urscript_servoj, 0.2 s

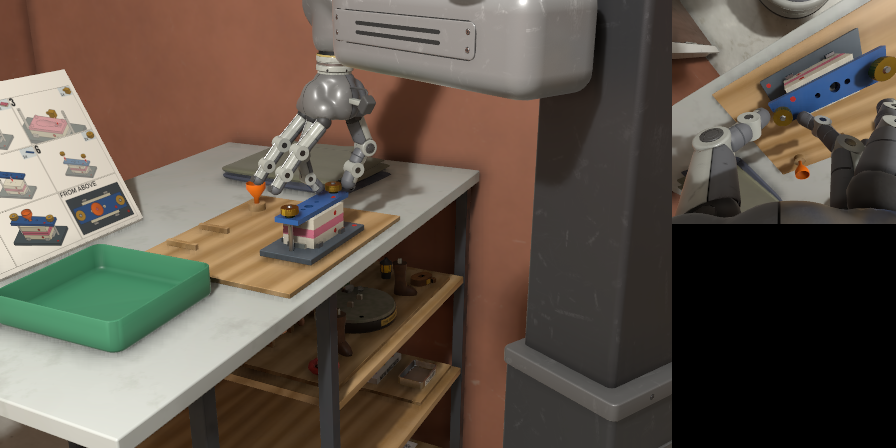R joints 31 59 23 103 -48 31 -77, 572 -98 99, 1 5 -100, 4 100 5, 37, tips 0 -31 176, 30 120 161, 0 28 178, -30 120 160. Torso joints 959. Base. Camera -502 586 470, 79 -51 -33, -55 -84 -3
servoj([0.5433, 1.0344, 0.3997, 1.7924, -0.8373, 0.5328, -1.3416])
rq_move(194)
set_thumb([0.000, -0.031, 0.176])
set_index([0.030, 0.120, 0.161])
set_middle([0.000, 0.028, 0.178])
set_ring([-0.030, 0.120, 0.160])
set_torso([0.959])
set_base([0.000, 0.000, 0.0000])

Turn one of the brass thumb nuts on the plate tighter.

servoj([0.5952, 1.0626, 0.4701, 1.7758, -0.9494, 0.6072, -1.6935])
rq_move(203)
set_thumb([0.000, -0.027, 0.176])
set_index([0.030, 0.124, 0.158])
set_middle([0.000, 0.024, 0.178])
set_ring([-0.030, 0.124, 0.156])
set_base([0.000, 0.000, -0.0002])
